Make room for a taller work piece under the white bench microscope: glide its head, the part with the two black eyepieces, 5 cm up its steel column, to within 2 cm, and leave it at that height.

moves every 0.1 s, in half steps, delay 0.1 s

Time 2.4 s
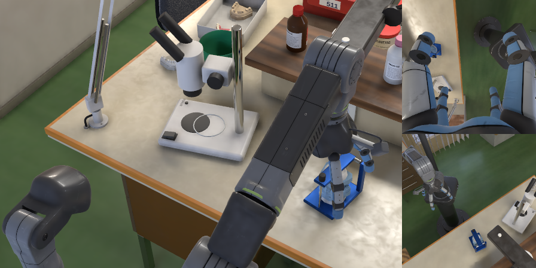C545 R537726449500600500402500482150t500414647i586500647m500586647r414500647e489707385

hold
R489508511506500497500t500506500i494500500m500494500r506500500
R471520530516498493500t500512500i489500500m500489500r511500500
R448534553527496487500i489500500m500489500r511500500
R428546573538494481500t500509499i489500499m500490499r510500499e523530414
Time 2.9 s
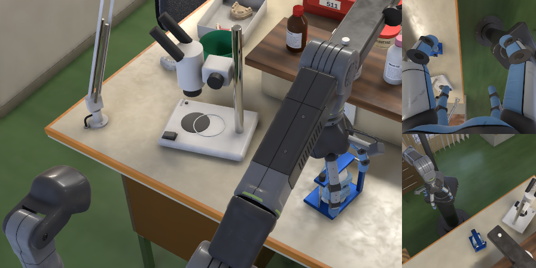C545 R535728452502600504402502482139t500423647i578500647m500578647r422500647e489707383

R417552584544494478500t500506500i489500500m500489500r511500500e546542408
R412554593548492477500t500506500i489500500m500489500r511500500e570552415
R409556598549492476500t500505500i488500500m500488500r512500500e570550432
R410556600549492476500t500506500i489500500m500489500r511500500e552542447
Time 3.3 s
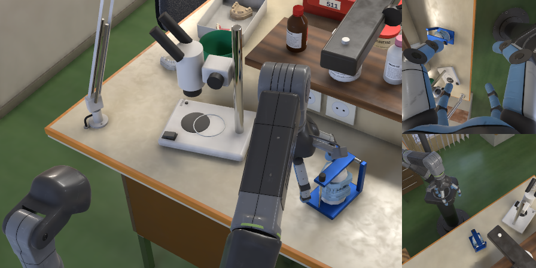C545 R524735464512596524403517481118t500431647i565500647m500565647r435500647e494712370

R409558601549492476500t500507500i489500500m500489500r511500500
R413558602551492477500t500508500i488500500m500488500r512500500
R414558604549492478500t500509500i495500500m500495500r505500500
R419558605549492478500t500509500i495500500m500495500r505500500
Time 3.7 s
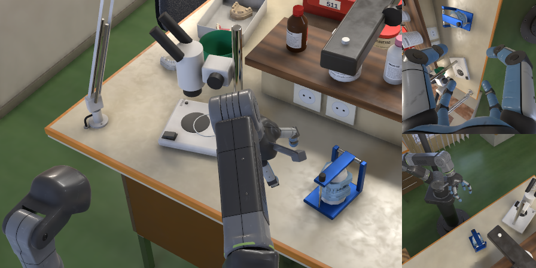C545 R511743480523585547407534484096t500440647i552500647m500552647r448500647e500717364

R422558608548492477500t500509500i497500500m500497500r503500500
R424558611549492476500t500504500i499500500m500499500r501500500
R429556612549492476500t500506499i487500498m500487498r513500498
R432556615549490476500t500502500i499500500m500498500r502500500
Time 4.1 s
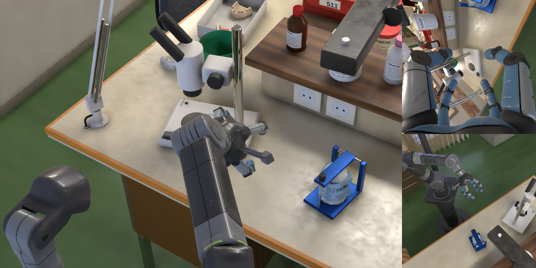C545 R500751497530567567413548491085t500448647i549500647m500549647r451500647e496716364

R437554609545490477500t500506500i492500499m500492499r508500499
R447550599539490480500t500502501i505500501m500505501r495500501
R455546588534492483500t500501500e428466581
R464538574528492488500
